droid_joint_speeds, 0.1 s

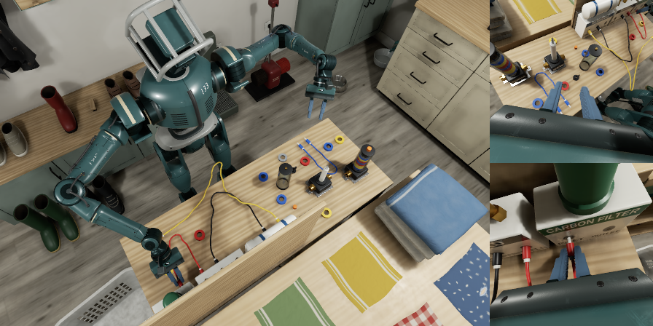R joints 89 63 -119 97 -137 35 66, 556 -368 53, 62 -2 -78, -2 -100 1, 13. L joints 113 107 -99 115 -66 73 -39, 366 415 265, 44 -47 -77, -72 -69 1, 35. Torso joints 486. Base. Camera 862 -261 1264, -42 27 -87, 57 82 -1

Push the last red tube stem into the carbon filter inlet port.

[0.00, -0.11, 0.01, -0.12, 0.10, -0.01, -0.06, 1.00, 0.00, -0.02, -0.01, -0.01, 0.00, -0.01, 0.00, 0.68, 0.000, 0.000, 0.000, 0.00]
